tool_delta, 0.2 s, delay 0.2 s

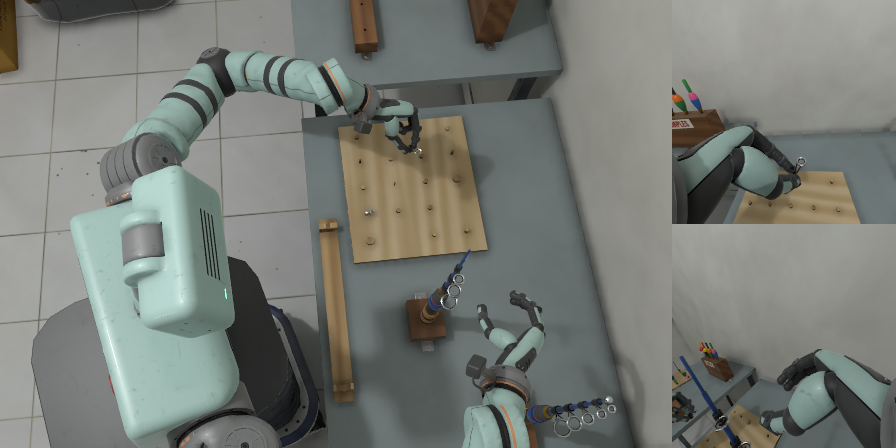R 232 895 202, -28 50 82, 95 1 32, 38, tips 13 14 104, 18 64 105, 4 65 105. L 129 1032 530, 32 82 -47, -83 0 -56, 0, tips 13 -30 104, 14 -47 105, 5 -37 55. Base. Camera 1305, 0 94 34, 100 0 0

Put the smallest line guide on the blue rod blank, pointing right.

R500500500500500500501t500500500i500500500m500500500 L559512468480501530500t500496498i501504499m500500500 B500500500
